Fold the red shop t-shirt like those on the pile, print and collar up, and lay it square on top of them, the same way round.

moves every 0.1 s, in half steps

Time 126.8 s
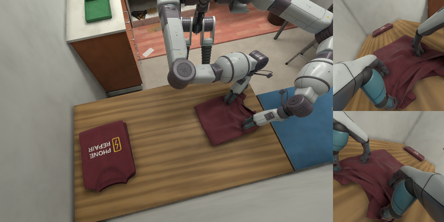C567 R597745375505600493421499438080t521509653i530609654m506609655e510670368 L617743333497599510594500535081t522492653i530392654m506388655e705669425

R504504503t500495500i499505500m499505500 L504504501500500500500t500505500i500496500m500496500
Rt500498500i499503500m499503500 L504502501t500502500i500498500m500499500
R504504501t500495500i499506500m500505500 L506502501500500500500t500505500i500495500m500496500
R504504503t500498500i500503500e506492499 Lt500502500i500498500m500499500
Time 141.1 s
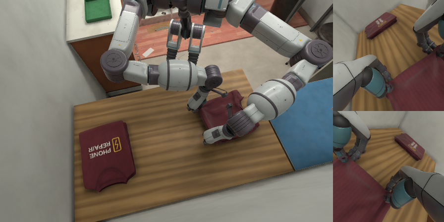C567 R537732352522597512416525451002t523550651i531572654m505571653e438652370 L554731307524597507592475529002t523452652i531429654m506430653e653658378

R508454503500500504500i497477490m501489495 L506454504
R508454503499500503500t502532485i497477490e512480497 L508454503499500503500
R507450501497500503500e508490499 L509450501499500503500
R507452501 L508452503500500504500
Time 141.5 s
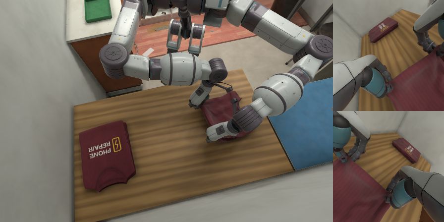C567 R539720353519598510416522451002t522550652i528572654m506571654e441644369 L556719307521598506593478529002t523452652i531429654m506430653e656655381

R510452504499498503500 L508452503
R510454504500500504500 L512452502501500502500
R510454504500500504500e519448499 L510452503500500504500
R510454504498500505500 L510456504
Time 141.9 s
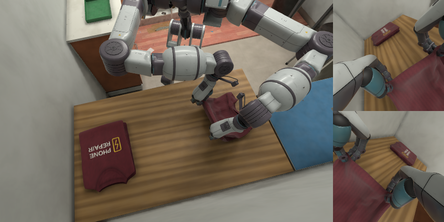C567 R541710353517598510415519451002t522550652i528572654m506571654e444636369 L557709308518598505594481529002t523452652i531429654m506430653e658653383

R510456504 L510458504499500503500
R510458504499500503500 L510458503499500503500
R510460503499500503500 L510458503500500504500
R510462503499500503500e517452504 L510462504
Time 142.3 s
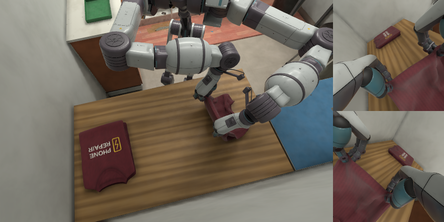C567 R543700354514599508415516450002t522550652i528572654m506571654e447630369 L559699309515599504594484530002t523452652i531429654m506430653e660650386

R510468503499500503500e518434508 L512466504501500502500
R510468504e517448506 L510468503
R509472505501500502500 L507472501499500503500
R505478502 L507478501
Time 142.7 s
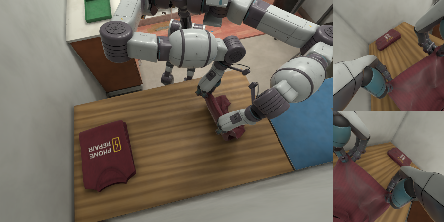C567 R545694355513599507414515450002t522550652i528572654m506571654e451619370 L562692310514599504594486530002t523452652i531429654m506430653e661649387

R504486500 L504486500
hold
hold
R497500499498500501500
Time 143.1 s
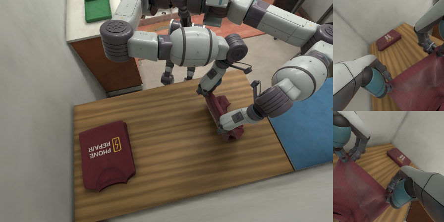C567 R546692355512599508414515450002t522550652i528572654m506571654e451618370 L562691310514599504594486530002t523452652i531429654m506430653e662648388

hold
hold
hold
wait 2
R500490500 L500490500
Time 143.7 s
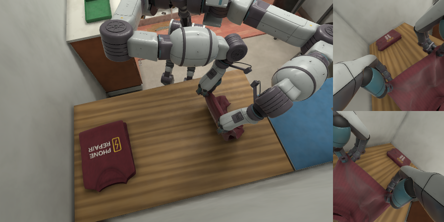C567 R545692355512599507414514450002t522550652i528572654m506571654e451618370 L562691310514599504594486530002t523452652i531429654m506430653e662648388

R500480500501500502500 L500480500501500502500
R500474500499500503500e505470507 L500472500499500503500
R500474500e506456510 L500474500e499488498
R498472501499500503500e503448514 L500472500
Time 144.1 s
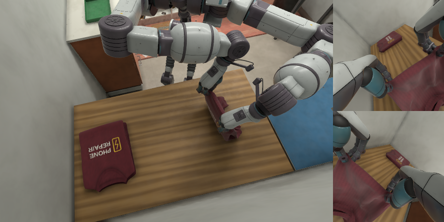C567 R545687355511599506414513450001t522550652i528572654m506571654e452612372 L562686310512599504595487530002t523452652i531429654m506430653e662647388

R497470499e507458512 L497470499499500503500
R497470499499500503500 L495472498
R497470497 L497472497499500503500
R494470496499500503500 L494468496499500503500
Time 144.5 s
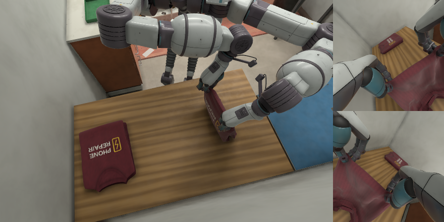C567 R545680355509599505414511450001t522550652i528572654m506571654e452605374 L561679309511599503595489530002t523452652i531429654m506430653e661646387

R492470497e502460514 L494470496501500502500
R492468497499500503500e505442522 L492470497501500502500
R492468497e502450521 L492468497499500503500
R492470497499500503500 L491470495499500503500
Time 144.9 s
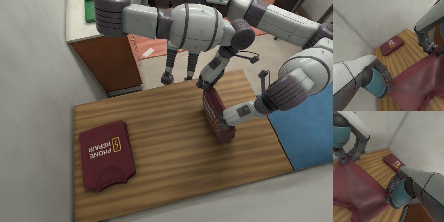C567 R543674354508600505414509450001t522550652i528572654m506571654e453596377 L560673309509600503595491530002t523452652i531429654m506430653e660645385

R491470493499500503500 L489470494500500504500
R488470492499500503500i501476490 L488470492
R486472493497500503500 L485472491499500503500
R484472493497500503500 L484470491497500503500
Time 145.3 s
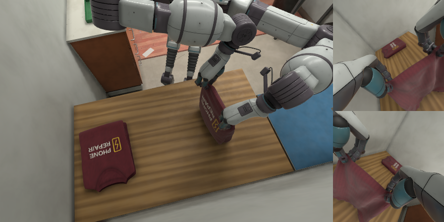C567 R540667352506600503414506450001t523550652i530572654m506571654e451592379 L557666307506600502595493530002t523452652i531429654m506430653e658644383

R484472492499500503500 L484470492
R481472490499498503500 L484472491500500504500
R478472487497498503500 L483476490500498504500
R474474484497496503500 L483476490499496503500e492488490
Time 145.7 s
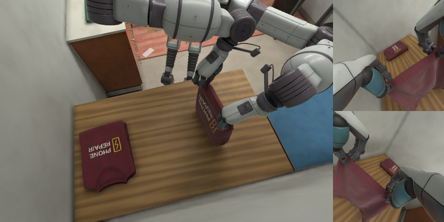C567 R536661350503600502414504449001t523550652i530572655m506571654e448588381 L553660305504600501595496531002t523452652i531429654m506430654e656643379

R472476483500496504500 L483474490499494503500
R467476483500494504500e479466522 L483474490498492505500
R465478482497494503500e479450532 L484478487498490505500
R462476481497494503500e473460530 L485478489497490503500
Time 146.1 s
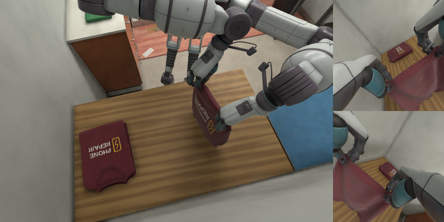C567 R529656346500600501416501445001t523550652i530572655m506571654e443582386 L549655302501600501593499536002t522452652i531429654m506429654e654641377

R461478479497492503500 L480480489497490503500
R457480474497492503500 L478480487497490503500
R455482473497492503500 L477482486497490503500
R454484471497490503500 L477484486497488503500
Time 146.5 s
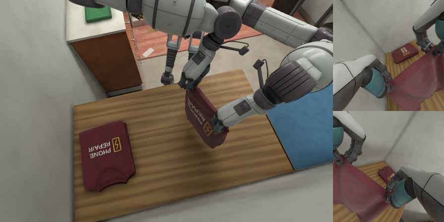C567 R521652341498600499419498441001t523550652i530572655m506571654e435579390 L546651300499600499591502542002t522452652i531429654m506429654e651640375

R452484472496490501500 L475484486498488505500m500511495
R451486470496490501500 L475486486497488503500
R448486467497490503500 L473486487497486503500t504467485
R446488463497490503500 L471488486497484503500
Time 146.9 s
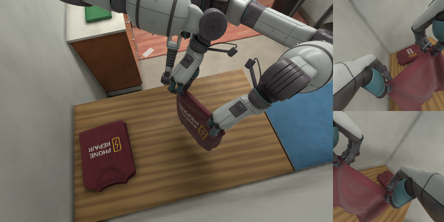C567 R509649334496600497425495434001t523550652i530572655m506571654e425580393 L539647296496600497585505552002t522452652i531429654m505429654e648639372

R444490462497488503500e454498521 L470490484497486503500i498523490
R444490462497488503500 L468492485497486503500
R444490462494488502500 L466490486497484503500m501512495
R442494459494488502500 L464492486497484503500
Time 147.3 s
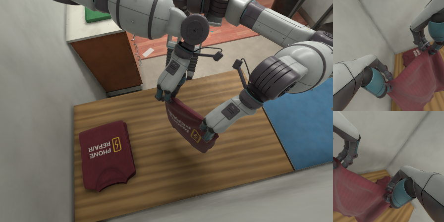C567 R497646325494600494431492428001t524550652i530572655m506571654e415580396 L532645293494600495579508561002t522452652i535430654m505429654e644638368

R440492457496488501500 L464492484497484503500
R441492455496488501500e449528512 L463496483495484504500
R440494453494488502500 L461496483495484504500
R439498451494488502500 L459498484497484503500
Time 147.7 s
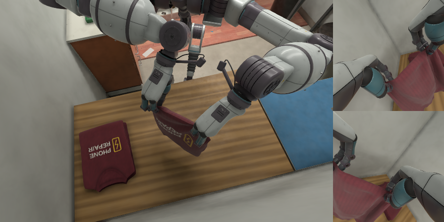C567 R483645315493599491438489423001t524550652i530572655m506571654e405585399 L524644289492599492570512570002t522452652i535430654m505429655e639637364

R439496451494486502500 L457496483496484501500e469486478
R439498451496486501500 L457498483496484501500
R437498450496488501500 L455498484494484502500
R438500447494488502500 L452500483494484502500
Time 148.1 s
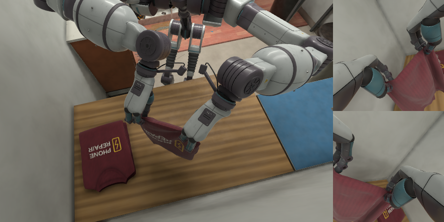C567 R470645304492599488446486417001t524550652i530572655m506571654e397590402 L514644285491599489561514578002t522452652i535430654m505429655e632635358

R440500447494488502500 L451500481497486503500
R440500447494488502500 L449500480497486503500
R440500447494488502500 L449502482494484502500
R442500446496488500500e478518509 L449502480494484502500i494522490e454488476
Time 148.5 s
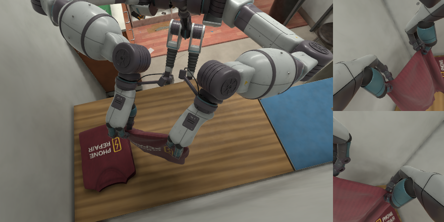C567 R456645292491598485454483413001t524550652i530572655m506571654e390595404 L504644280491598485551517584002t521452652i535430654m505429655e622634353

R442500446496488500500e480516508 L449502480496486501500e452486476
R442500448494490500500 L447500480496486501500i496523490
R442502448494490500500 L446502479494486502500t507467485
R443504445494490500500 L445504477494488500500
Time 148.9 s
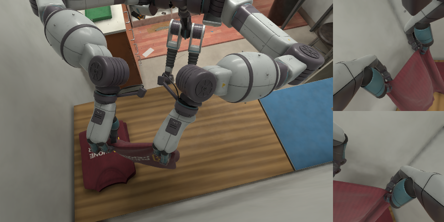C567 R444645280492598482461480410001t524550652i530572655m506570654e387599405 L492644275491598482541520589001t520451652i531430654m505429655e611632347

R445502444494490500500 L445502477496488500500m502513494
R446502446496490501500 L445502477496488501500
R447502448496490501500i499475489 L445502477494488502500e441488483
R449502449494492500500 L447502476494488502500
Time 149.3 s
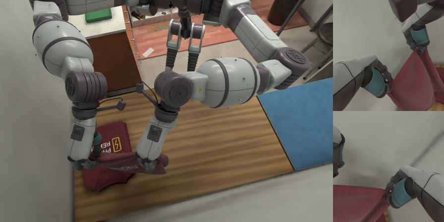C567 R431646268492598479468478408001t525550652i532572655m506570654e386604404 L480645269492597479533522592001t520451652i532430654m506429655e598631343

R450502451494492500500 L447500476494490502500
R451502453494492500500t501532485i493478490 L447506476496490500500
R453502452496492500500m501489495 L446504474496490500500
R453502452496494500500i494478490 L446502474496492501500
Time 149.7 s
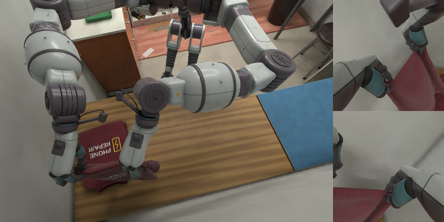C567 R420646257493597476474475407000t522551652i529571654m506570653e386609401 L468646264494597476525525593001t520451652i532430654m506429655e585630340

R453502454496494500500i500476489 L449502475496492501500
R455502458494494500500 L453502474496492500500e439490494
R458500459494494500500e515512483 L453500474496494500500e444490499
R458500461496496501500e518512480 L454500477494494502500e447494496
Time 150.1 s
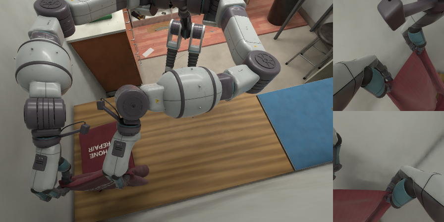C567 R410648247494596474478473406000t521551652i528571654m506570653e389613397 L458646258495596474520527594001t520451652i532430654m506429655e571628338

R460496460496496501500e520516481 L456502477494494502500
R461502462496496501500 L460504475496494500500
R464502463494496502500 L460502475
R463502467 L461502477496496501500
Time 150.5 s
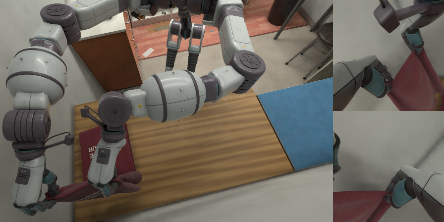C567 R402648239494596472482471406000t521551652i528571654m506570653e394617392 L448647252496596472516529594001t520451652i532430654m506429655e559628338

R466498469496498500500 L463502478496496501500
R469498471 L468500480
R472500474496498501500 L471500482498498501500
R483500483 L483500490
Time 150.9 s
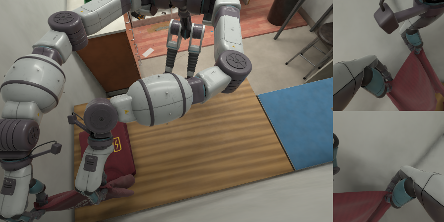C567 R395648233495595470483470406000t521551652i528572654m506570653e401620387 L441647247496595470514530594001t520451652i532430654m506429655e549628339

hold
R500498500
L503498501498500501500
hold
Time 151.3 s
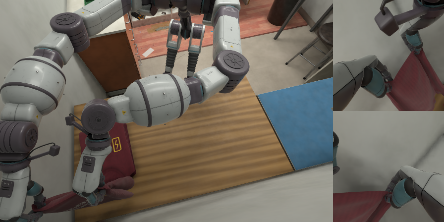C567 R394648232495595469484469406000t521551652i528572654m506570653e402621386 L440647247496595469513531594001t520451652i532430654m506429655e548628339

hold
hold
hold
hold
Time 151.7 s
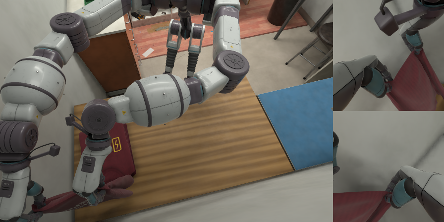C567 R394648232494595469483469406000t521551652i528572654m506570653e402621386 L440647247496595469513531594001t520451652i532430654m506429655e548628339

hold
hold
L500500500
hold
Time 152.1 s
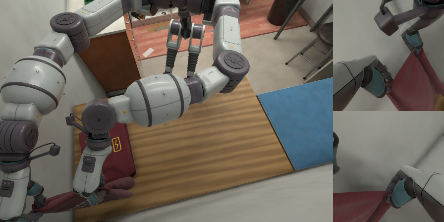C567 R394648232494595469483469406000t521551652i528572654m506570653e402621386 L440647247496595469513531594001t520451652i532430654m506429655e548628339

hold
hold
hold
hold
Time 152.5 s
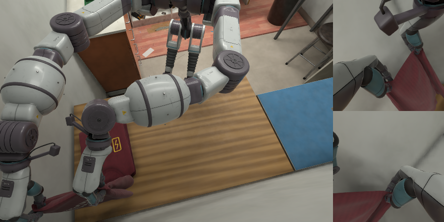C567 R394648232494595469483469406000t521551652i528572654m506570653e401621386 L440647247496595469513531594001t520451652i532430654m506429655e548628339

hold
hold
hold
hold
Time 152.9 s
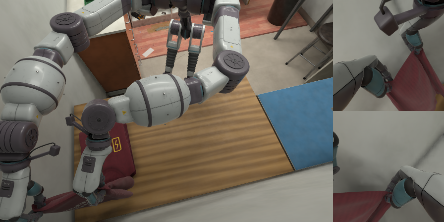C567 R394648232494595469483469406000t521551652i528572654m506570653e401621386 L440647247496595469513531594001t520451652i532430654m506429655e548628339

hold
hold
hold
hold
hold
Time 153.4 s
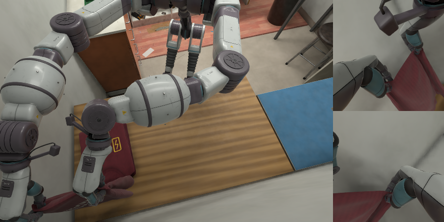C567 R394648232494595469483469406000t521551652i528572654m506570653e401621386 L440647247496595469513531594001t520451652i532430654m506429655e548628339

R493510499 L493510499
R486520497 L486522497500498500500
R483526496498500501500 L483528496
R485524495 L486524497497498499500e487504501
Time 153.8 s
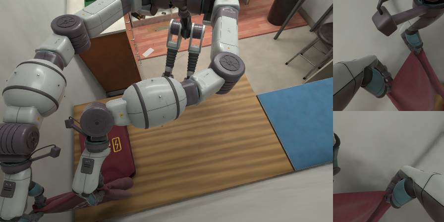C567 R391652231494595469484468407000t521551652i528572654m506570653e401623386 L437651246496595469512531594001t520451652i532430654m506429655e545630339

R488524498497498499500 L490522497497496499500e493502503
R493522499 L494518500
R494520500 L496520501498498501500
R496518501498498501500 L497520503498498501500
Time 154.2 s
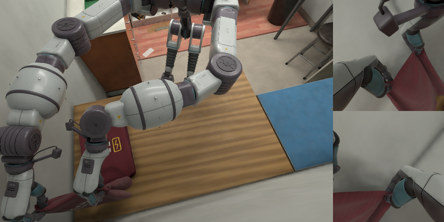C567 R390657231495595468485467407000t521551652i528572654m506570653e400626386 L436656246497595468510533594001t519451652i532430654m506429655e544631339

R498520505 L498520505
R499520509500496500500 L497518510498498501500
R500518515498496501500 L500518515498496501500
R500516522498496501500 L502516521
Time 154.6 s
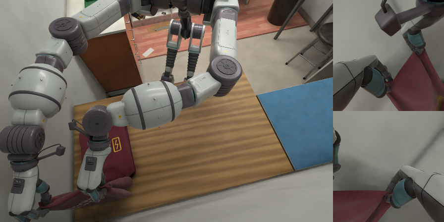C567 R390661233495594467487466407000t521551652i528572654m506570653e395628389 L436660248497594467508533594001t519451652i532430654m506429655e545634339

R502514525500496500500 L501514523500498500500
R500514526499496498500 L502514525499496498500
R501516523499496498500 L503516523
R500518522500496500500 L503516523500498500500
